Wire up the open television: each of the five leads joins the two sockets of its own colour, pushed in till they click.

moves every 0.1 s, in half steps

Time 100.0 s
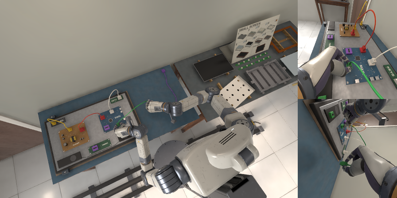C569 R515759343470569566407494464004t515533624i516560625m507545563r490543556l478542551e621749357 L462775310470574560584491553002t514465624i516441625m507455563r490457556l478458551e515785229

L501526506
hold
hold
L501510503499500497500t503477491i504524490
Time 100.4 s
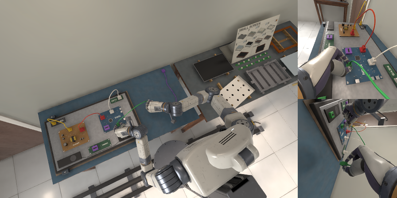C569 R515759343470569566407494464004t515533624i516560625m507545563r490543556l478542551e621749357 L462776310470574560585492552002t515465624i516441625m507455563r490457556l478458551e515785228

L500500500500500500500t501492498i501508498
L500498500t500501500i500499500
Lt501503500i500497500
L500498500t501505500i500495500
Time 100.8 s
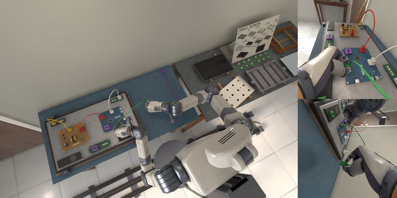C569 R515759344470569566407494464004t515533624i516560625m507545563r490543556l478542551e621749357 L462775310470574560585492552005t514467624i516438626m507455563r490457556l478458551e515785228

Rt502508498i501492498 L501496498t501511500i499491499m500502503r500502503l501502503
L503486492t501509500m500501504r500503504l500501503e492498497
R499502497 L506478484i499495500m500501508r500502506l500501504
R493502488 L503464473t500501500m500501507l500501502
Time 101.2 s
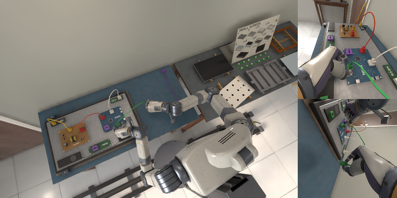C569 R515759344470569566407494464004t516534624i516560625m507545563r490543556l478542551e621749357 L462773308470574560585492552018t515476624i515430625m507456567r490460560l478459554e514785228

R486504474 L496456463m499500506l501503504
R475508452 L468462454i500501500m500500502r500500502l501502503
R463512429502500501500 L438476449m500500502r500500502l501501503e466488468
R452514410 L411490445m500500502r500500502e461486457
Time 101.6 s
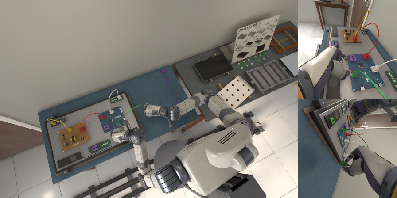C569 R511760337470569566407494464004t516534624i516560625m507545563r490543556l478542551e614752353 L459766301470574560585492552018t515476624i515429625m506457572r490460563l479462557e510784225

R447516397e411522450 L397496445r500500502e461482457
R446516394e408518443 L393498447r500500502l500499501e464482461
R446518394e410512440 L396490450e462480467
R449520400e414492452 L408470455e453478483
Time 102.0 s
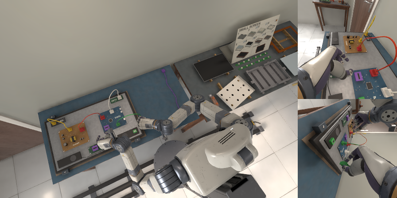C569 R500764315470568567407494464004t517534624i516560625m507545563r490543556l478542551e596756342 L436765290471574560585492552018t515476624i515430625m506457574r490460566l479461559e502780217

R455522409502500501500e424486456 L420448461e443474498
R463524429 L436424469e432470512
R476526450 L452416478e429466520
R486522474500500500500t499507498 L468426483e440468517
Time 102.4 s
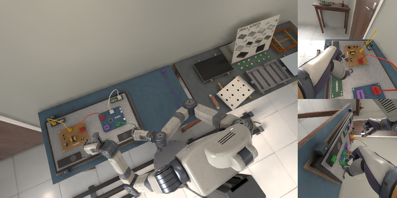C569 R492768300470567567407494464004t517534624i516560625m507545563r490543556l478542551e584755334 L423752283470574560585492552018t515476624i515430625m506457574r490460566l479461559e490774218

R495518489 L480448491
R498510499 L489474495
R500504500
hold
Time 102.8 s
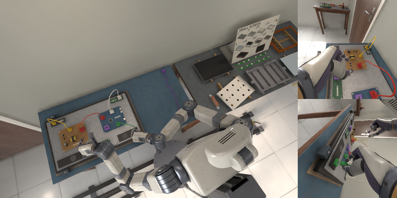C569 R491771298470567567407494464004t516534624i516560625m507545563r490543556l478542551e584756333 L420745281470574560585492552018t515476624i515430625m506457574r490460566l479461559e484771220

hold
R502504501499498502500t501506499i501492498
R502508501t501505499i501493498
R502510501499498502500i501494498r500500501l500500501
R500508500m500500501
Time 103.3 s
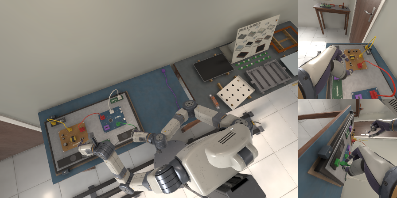C569 R491772298469567567407493463004t516533624i516560625m507545563r490543556l478542551e585756333 L420745281470574560585492552018t515476624i515430625m506457574r490460566l479461559e484771220

R500508500t500505498i501495498l501500501
R500506500m500500502r500500501
R500506500
R502506501t500505499l500499501
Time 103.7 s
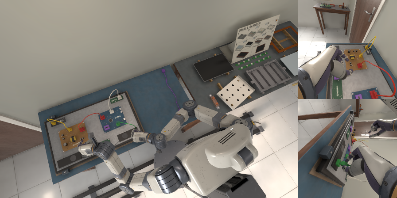C569 R491773298468567567407493463004t516533624i516560625m507545565r490543557l478542552e586757333 L420745281470574560585492552018t515476624i515430625m506457574r490460566l479461559e484771220

Rr500499501
R500504500m500500501
L500500500
Rl501500500
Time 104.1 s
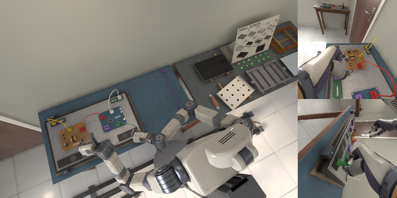C569 R491774298468567567407493463004t516533624i516560625m507545565r490542558l478541553e586757333 L420745281470574560585492552018t515476624i515430625m506457574r490460566l479461559e484771220

Rt501507498i501493498r500501500
Rt501508498i501492498m500500499r500501499l501501499
Rt501509498i501491498m500500498r500501498
R501504503t502516495i503484495m500500499r500500499
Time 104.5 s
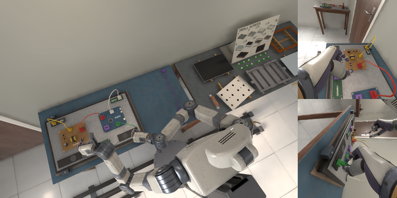C569 R491774298468567567407493463004t515533624i516560625m507544565r490542558l479541552e586757333 L420745281470574560585492552018t515476624i515430625m506457574r490460566l479461559e484771220

R501508503t503525490i505475489
R502512504500502500500t503526489i505473488m500500499
R501516506t503527488i505472487r500501499l500500499
R501516506t504527489
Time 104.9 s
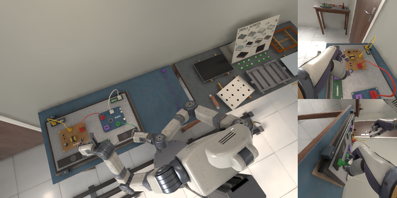C569 R492775298468567567407492464002t515535623i516560625m507544563r490542557l479542552e586758333 L420745281470574560585492552018t515476624i515430625m506457574r490460566l479461559e484771220

R501518506501502498500t504526489
R503518507i505472487m500501499
R503522509499504497500
R503522509
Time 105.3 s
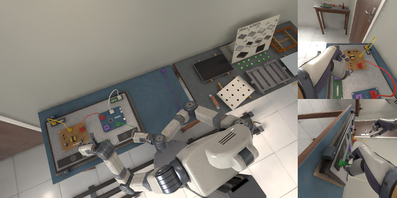C569 R492776298468567567407491464001t513536623i515560625m507545563r490543556l478542551e587758332 L420744281470574560585492552018t515476624i515430625m506457574r490460566l479461559e484771220

Rt507524490
Rt506525489
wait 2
R501510506501500498500t503513496i503485495
R502500501500500500500t500499500i500499500
R500498500t500498500i500502500
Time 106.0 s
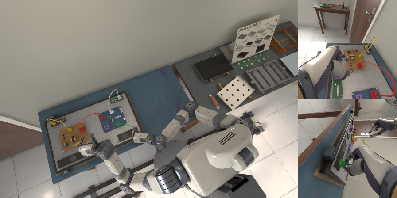C569 R492776298468567567407491464003t512536623i516562626m507545562r490543556l478542551e587759332 L420745281470574560585492552018t515476624i515430625m506457574r490460566l479461559e484771220

Rt500496500i500503500
R500498500t501490500i500508499m500500502r500499502l500499501
R501496498t502489501i500509500m500497504r500500504l501497503
R503488492t502492501i499505500m500498508r500499505l500498505
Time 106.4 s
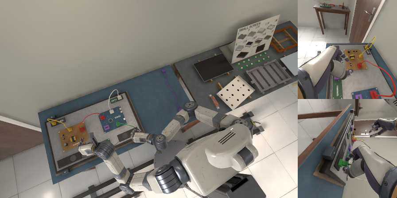C569 R492775298468567567407491465015t513527623i515569625m507545564r490542558l478540552e587759332 L420745281470574560585492552018t515476624i515430625m506457574r490460566l479461559e484771220

R506480487m499498508r500499503l500499503
R509456480i500499500m499500506r500497504l500500502
R511434476t501500500m500501503r500498503l500501503e471478497
R507412483501498498500m500500502r500498503
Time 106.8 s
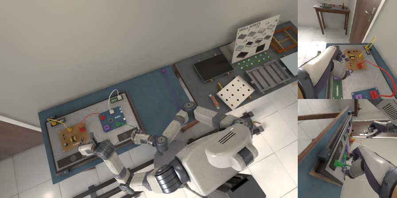C569 R493769295468567567407491465018t514523624i515571626m506543572r490540562l478539556e583757331 L420745281470574560585492552018t515476624i515430625m506457574r490460566l479461559e484771220

R501402496m500501502r500500502e455444513
R493392510501498496500r500500502l501500501e449410533
R488388521e449378550
R485390529501498496500e460360555
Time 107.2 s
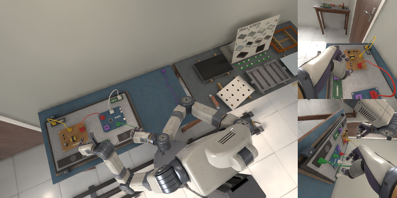C569 R493749295468567567407493463018t515524624i515571626m506544574r490540565l478540558e574740337 L420745281470574560585492552018t515476624i515430625m506457574r490460566l479461559e484771220

R483394532502498497500l500499501e472354549
R478408543502498497500e492358548
R471426558502498497500e510368546
R461452575502498497500e524380543
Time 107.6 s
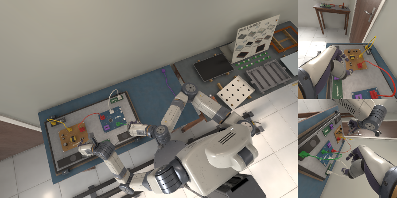C569 R488728304469567568408496462018t515524624i515571626m506544574r490540566l479539559e572712347 L420745281470574560585492552018t515476624i515430625m506457574r490460566l479461559e484771220

R456478586502498497500e533398537
R456510591502498497500e535424531
R456532586e525462520
R460560581501498498500
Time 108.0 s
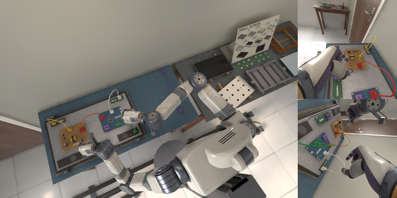C569 R480728321470566569408499461018t515524624i515571626m506544574r490540566l478539559e578696353 L420744281470574560585492552018t515476624i515430625m506457574r490460566l479461559e484771220

R461578575
R464586575
R466588571
R468588570e507564500
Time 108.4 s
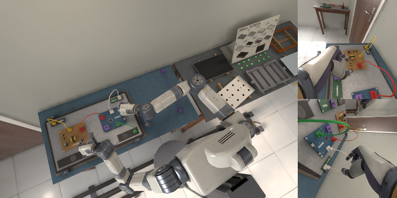C569 R472744336470567569408500461018t515524624i515571626m506544574r490540566l478539559e580706354 L420745282470574560585492552018t515476624i515430625m506457574r490460566l479461559e484771220

R468586570e506574494
R470582566
R473574559
R479558546
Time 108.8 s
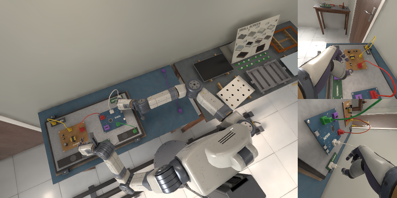C569 R466760349470567569408500460018t515524624i515571626m506544574r490540566l478539559e580718353 L420745282470574560585492553018t515476624i515430625m506457574r490460566l479461559e484771220

R482544534
R490526522
R494516513e499516494
R498508506e499510497
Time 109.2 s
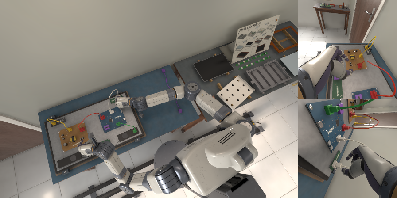C569 R464766354470566569408500460018t515524624i515571626m506544574r490540566l478539559e579722351 L420745281470574560585492553018t515476624i515430625m506457574r490460566l479461559e484771220

Re499508497
hold
hold
hold
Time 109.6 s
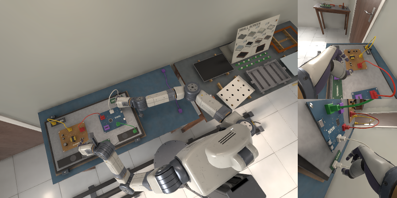C569 R464767355470566569408499460018t515524624i515571626m506544574r490540566l478539559e579723351 L420745281470574560585492552018t515476624i515430625m506457574r490460566l479461559e484771220

R498504503t500502500i500496499
R496508509t501507499i501492498m500500498r500501498l500500499
R494516513t500502500i500497500m500499500r500501500l501500500
R493520517t500505499i500495499m500500499r500501499l501500499
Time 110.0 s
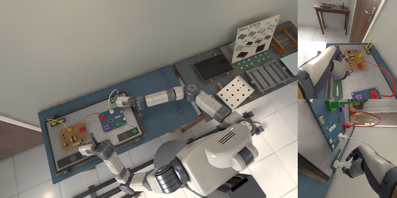C569 R463769357470566569408499460012t516528624i516566625m506543573r490540565l479539559e579723350 L420745281470574560585492552018t515476624i515430625m506457574r490460566l479461559e484771220

R492524519t499497501i499504501m500500502r500500501l500500501
R491522520
R492520516m500500501
R495514511
